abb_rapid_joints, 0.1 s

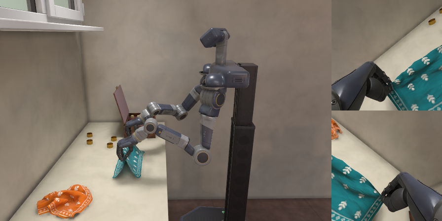R joints 9 42 -62 86 1 -73 50, 566 18 915, 19 2 -98, 98 11 19, 0, tips 16 35 123, 21 47 124, 4 42 123, -12 47 122, -27 49 110. L joints 42 17 -35 103 9 -70 3, 537 284 915, 18 2 -98, -98 -11 -19, 0, tips 16 -35 123, 21 -47 125, 3 -45 124, -13 -47 122, -28 -49 109. Torso joints 614. Base. Camera 181 1463 1542, 10 -95 -29, -99 -11 0
T_ROB_R: MoveAbsJ [9.1,41.8,-61.7,85.8,1.0,-73.5,50.3], vmax, fine, tool0;
T_ROB_R: g_MoveTo 0.0;
T_ROB_R: Set_thumb [16.3,34.5,123.1];
T_ROB_R: Set_index [20.8,46.6,124.4];
T_ROB_R: Set_middle [3.9,42.4,122.7];
T_ROB_R: Set_ring [-12.4,47.1,121.8];
T_ROB_R: Set_little [-27.1,49.1,109.5];
T_ROB_L: MoveAbsJ [42.5,17.3,-34.9,103.5,8.6,-69.6,2.7], vmax, fine, tool0;
T_ROB_L: g_MoveTo 0.0;
T_ROB_L: Set_thumb [15.6,-35.2,122.7];
T_ROB_L: Set_index [21.4,-47.1,124.5];
T_ROB_L: Set_middle [3.4,-44.9,124.1];
T_ROB_L: Set_ring [-13.0,-47.1,122.0];
T_ROB_L: Set_little [-27.8,-48.8,109.4];
Set_torso [614.1];
Set_base [0.0,0.0,0.0];

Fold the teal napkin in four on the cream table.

T_ROB_R: MoveAbsJ [8.5,43.8,-60.4,86.0,0.6,-72.9,50.0], vmax, fine, tool0;
T_ROB_R: Set_thumb [20.1,68.3,105.6];
T_ROB_R: Set_index [17.8,26.0,112.5];
T_ROB_R: Set_middle [5.6,35.8,118.6];
T_ROB_R: Set_ring [-12.4,47.0,121.8];
T_ROB_R: Set_little [-27.0,49.1,109.5];
T_ROB_L: MoveAbsJ [41.5,19.9,-34.3,104.0,9.3,-69.7,4.1], vmax, fine, tool0;
T_ROB_L: Set_thumb [20.1,-68.1,105.8];
T_ROB_L: Set_index [17.9,-26.1,112.8];
T_ROB_L: Set_middle [5.7,-35.4,118.6];
T_ROB_L: Set_ring [-12.9,-47.8,121.9];
T_ROB_L: Set_little [-27.7,-48.7,109.4];
Set_base [0.0,-0.1,0.0];
